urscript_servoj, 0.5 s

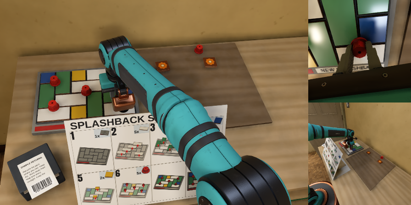R joints -9 9 101 0 70 -169, 725 102 49, 0 0 -100, -4 -100 0, 26. Base. Camera 111 231 884, 54 -24 -81, -32 -95 6
servoj([-0.1515, 0.1568, 1.7615, 0.0026, 1.2198, -2.9536])
rq_move(196)
set_base([0.000, 0.000, 0.0000])

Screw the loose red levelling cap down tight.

servoj([-0.1522, 0.1566, 1.7623, 0.0020, 1.2188, -2.4433])
rq_move(219)
set_base([0.000, 0.000, 0.0002])
